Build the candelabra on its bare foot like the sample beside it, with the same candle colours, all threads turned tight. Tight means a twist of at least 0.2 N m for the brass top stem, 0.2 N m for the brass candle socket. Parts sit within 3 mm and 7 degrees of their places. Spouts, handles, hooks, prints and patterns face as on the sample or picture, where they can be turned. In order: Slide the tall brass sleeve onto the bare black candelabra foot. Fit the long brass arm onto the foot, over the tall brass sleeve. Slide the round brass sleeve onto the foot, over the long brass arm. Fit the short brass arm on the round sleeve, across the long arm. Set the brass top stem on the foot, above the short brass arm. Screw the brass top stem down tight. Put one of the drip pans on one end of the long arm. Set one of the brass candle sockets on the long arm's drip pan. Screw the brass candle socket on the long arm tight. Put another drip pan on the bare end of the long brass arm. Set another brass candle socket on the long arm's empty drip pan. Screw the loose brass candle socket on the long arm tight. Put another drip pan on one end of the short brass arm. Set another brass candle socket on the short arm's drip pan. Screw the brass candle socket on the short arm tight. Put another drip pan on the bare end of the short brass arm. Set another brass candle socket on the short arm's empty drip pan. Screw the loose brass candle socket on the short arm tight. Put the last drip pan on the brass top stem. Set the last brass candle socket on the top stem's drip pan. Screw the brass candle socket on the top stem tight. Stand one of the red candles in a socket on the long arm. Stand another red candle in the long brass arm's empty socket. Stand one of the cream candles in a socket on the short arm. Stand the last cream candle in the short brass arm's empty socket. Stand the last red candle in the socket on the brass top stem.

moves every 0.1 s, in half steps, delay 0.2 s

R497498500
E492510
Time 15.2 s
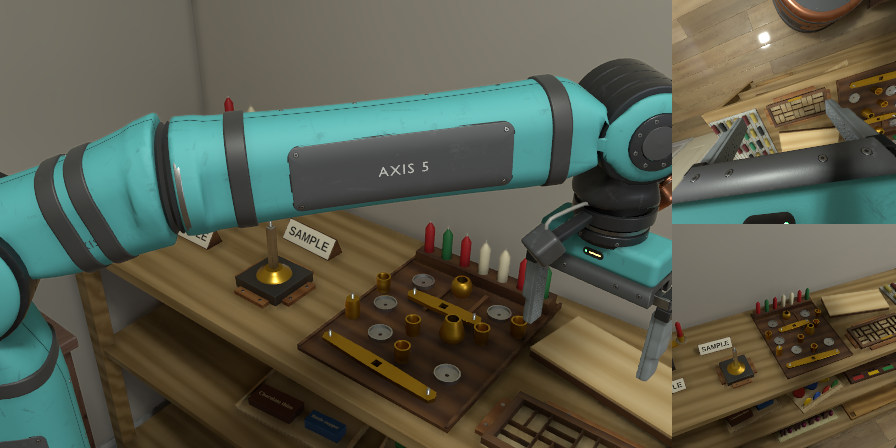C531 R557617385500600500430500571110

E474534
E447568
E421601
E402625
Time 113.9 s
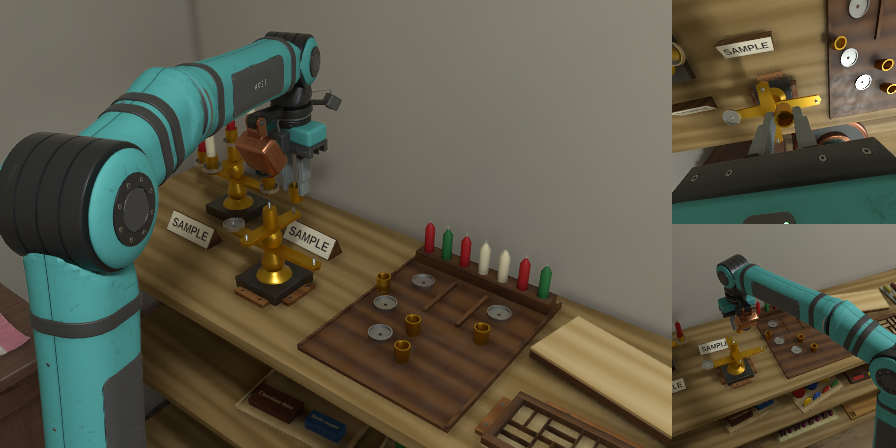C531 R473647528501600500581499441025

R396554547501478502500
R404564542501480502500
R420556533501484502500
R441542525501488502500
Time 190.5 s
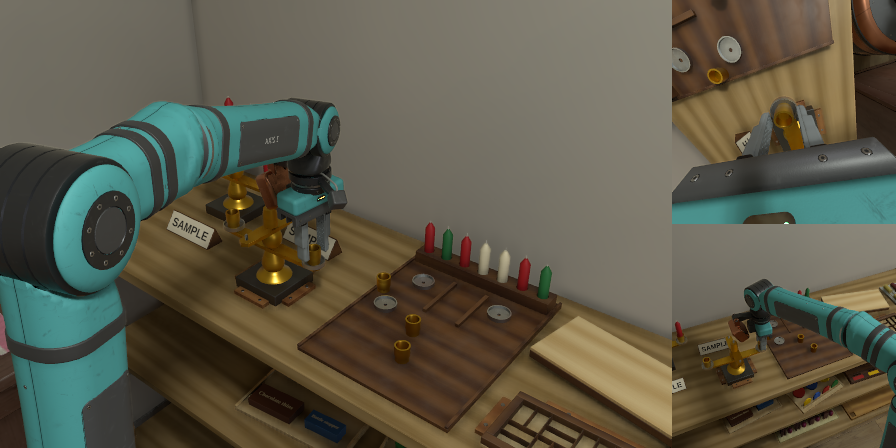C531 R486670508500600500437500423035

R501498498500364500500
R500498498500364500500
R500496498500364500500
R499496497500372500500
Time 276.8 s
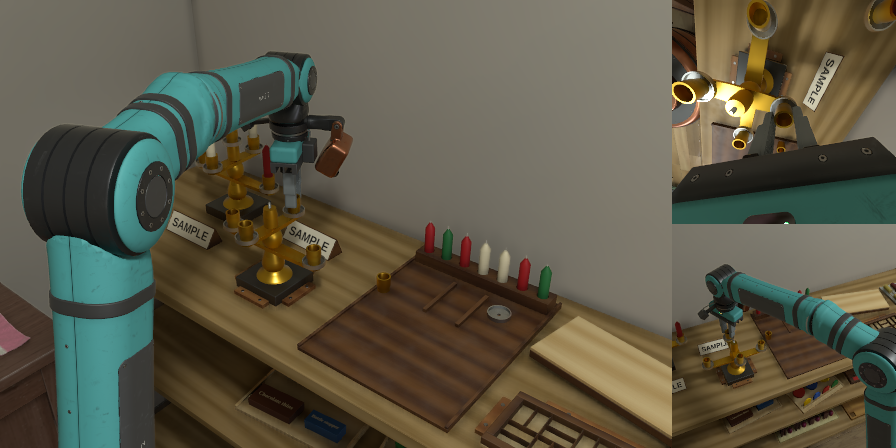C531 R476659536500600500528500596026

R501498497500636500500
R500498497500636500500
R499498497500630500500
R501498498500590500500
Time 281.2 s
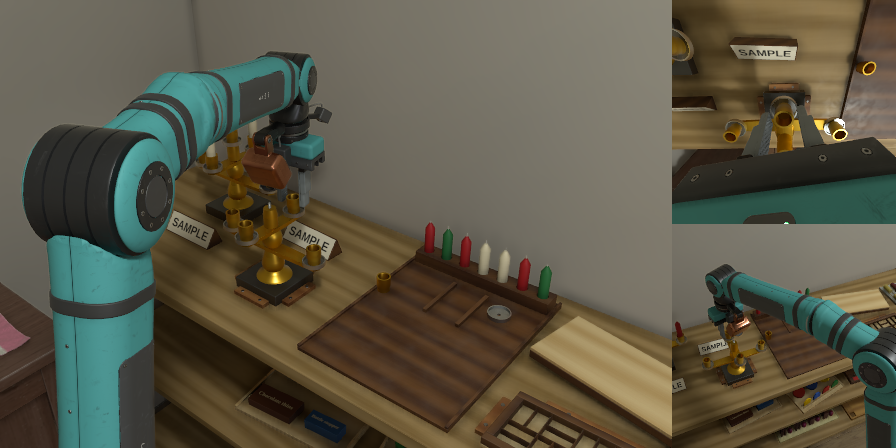C531 R476659536500600500585500448036

R500498497500636500500
R500498497500636500500
R499498497500636500500
R500498498500636500500
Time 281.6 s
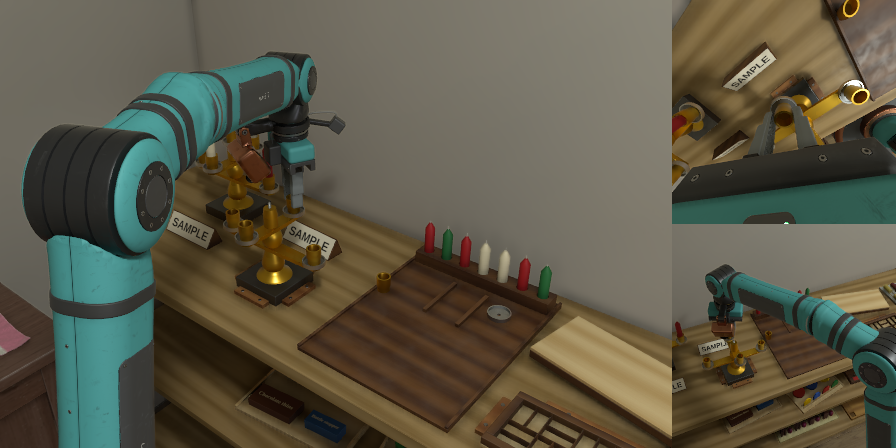C531 R476659536500600500532500405026

R500498498500636500500
R500498498500636500500
R499498498500636500500
R500498497500636500500
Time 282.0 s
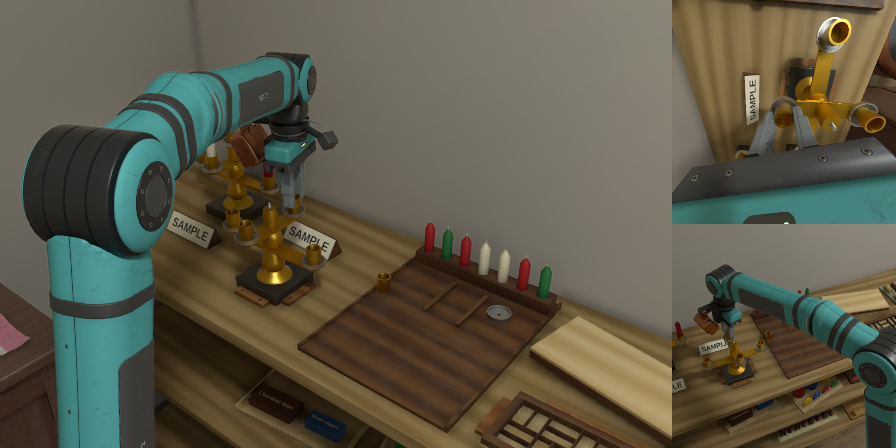C531 R476659536500600500451500413026

R500498497500636500500
R499498497500636500500
R501498498500636500500
R500498498500636500500
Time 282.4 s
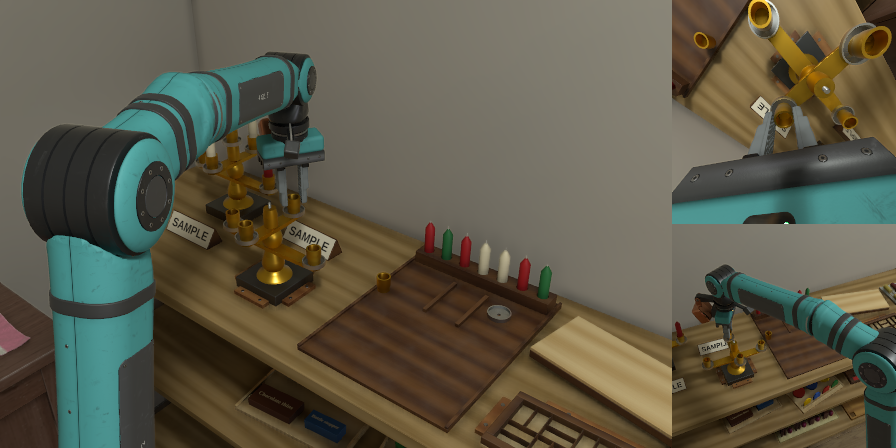C531 R476660536500600500403500477026

R500498498500636500500
R499498498500636500500
R501498497500636500500
R500498497500636500500
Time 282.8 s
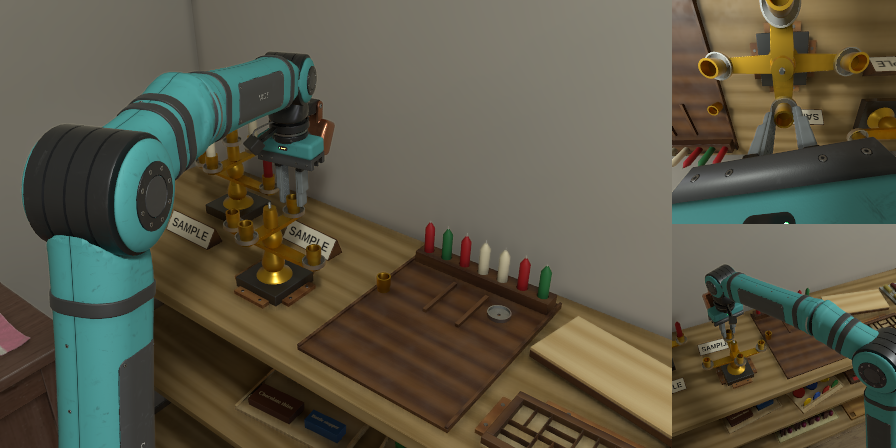C531 R476660536500600500424500565026

R500498497500636500500
R501498498500636500500
R500498498500636500500
R500498498500636500500
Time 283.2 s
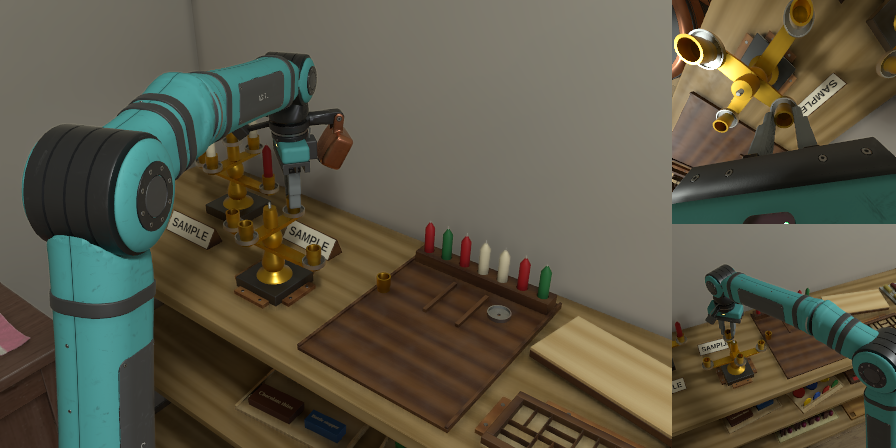C531 R476660536500600500487500599026

R500498498500636500500
R501498497500636500500
R501498497500636500500
R500498497500636500500
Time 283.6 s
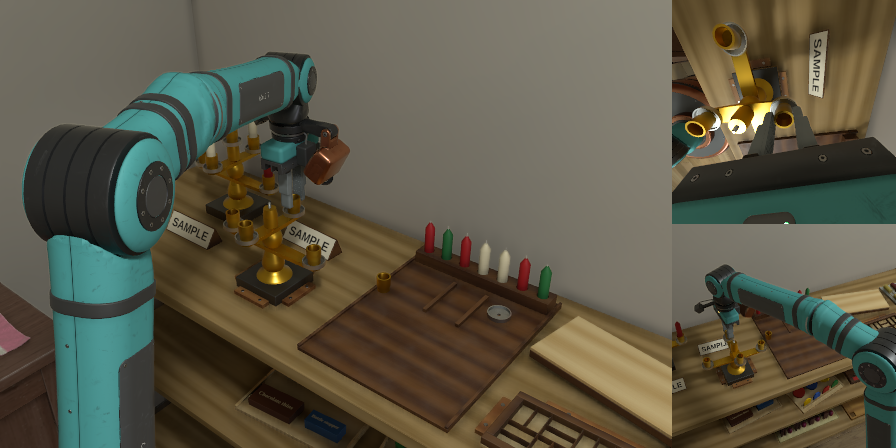C531 R476660536500600500565500576026

R499498497500630500500
R501498498500590500500
R500498498500546500500
hold
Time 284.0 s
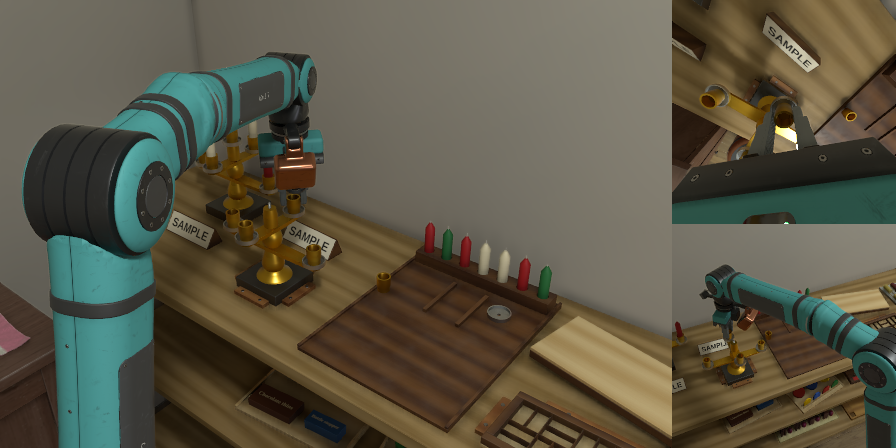C531 R476660536500600500600500505026

hold
hold
R500498498500454500510
R500498498500406500500
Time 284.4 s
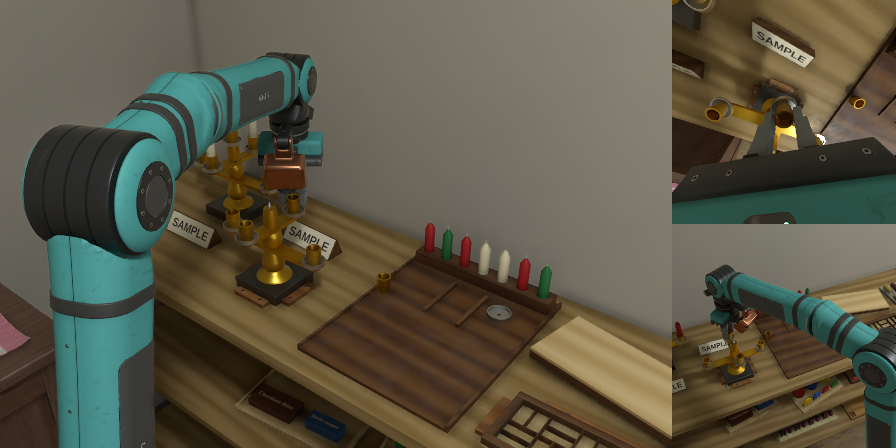C531 R476660536500600500600500494026

R500496496500372500500
R501496496500364500500
R500496496501364498500
R499498497501364498500
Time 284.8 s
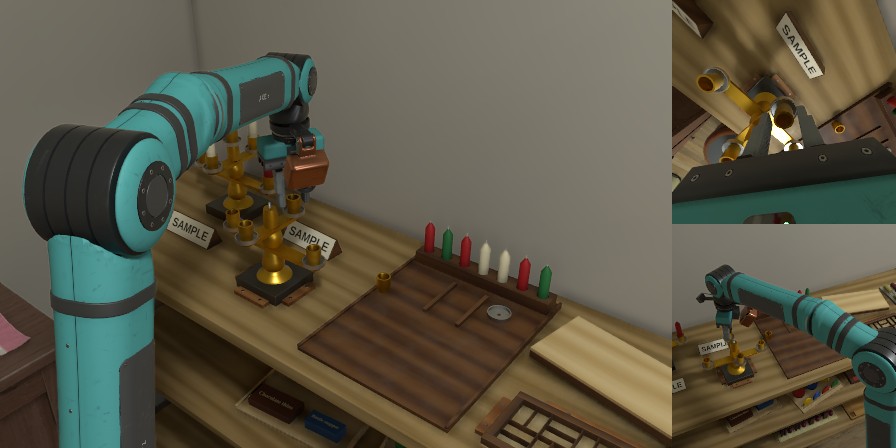C531 R476660536500600500589500546036

R499496499500364500500
R499496498500364500500
R499496498500364500500
R499498496502364500500
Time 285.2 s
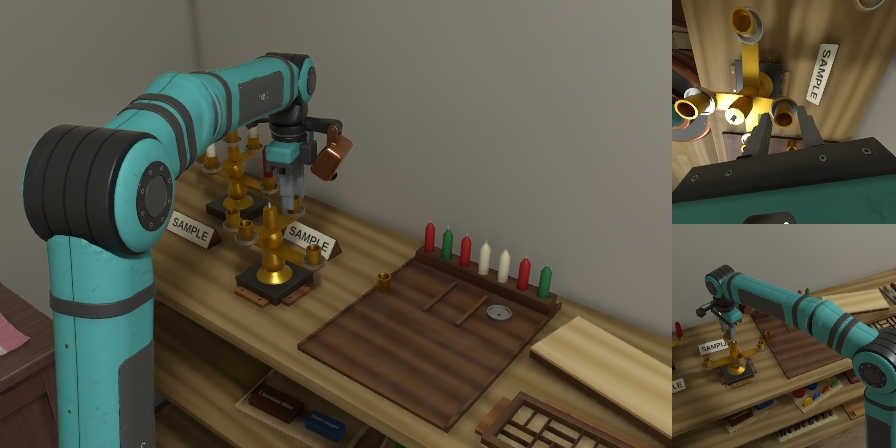C531 R476660536500600499515501599036

R500498496502364500500
R501498496500364500500
R501496498500364500500
R501496498500364500500
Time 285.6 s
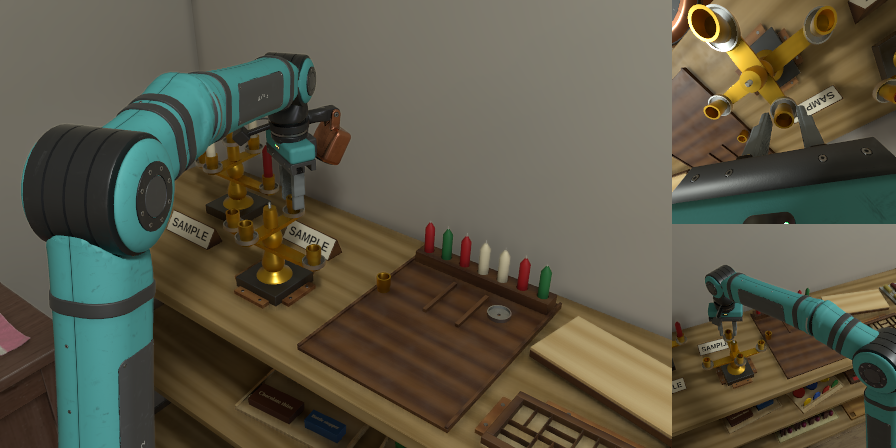C531 R476660536500600500436500577036

R500496497500364500500
R501498497500364500500
R499498498500364500500
R500498498500364502500
